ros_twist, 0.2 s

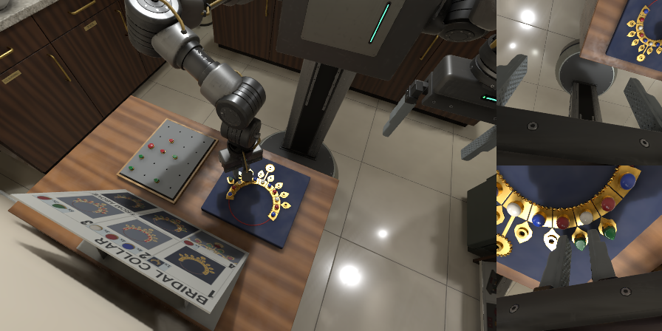R 495 -144 43, 0 0 -100, 72 -69 0, 20. L 500 180 382, 0 0 -100, 0 -100 0, 110. Base. Camera 826 -6 679, -49 -17 -85, -37 93 3

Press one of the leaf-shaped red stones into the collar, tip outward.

right_twist: {linear: {x: -0.003, y: -0.022, z: 0.063}, angular: {x: 0.00, y: 0.00, z: 0.09}}
right_gripper: {position: 0.020}
left_twist: {linear: {x: 0.000, y: 0.000, z: 0.000}, angular: {x: 0.00, y: 0.00, z: 0.00}}
left_gripper: {position: 0.110}
cmd_vel: {linear: {x: 0.000, y: 0.000}, angular: {z: 0.00}}
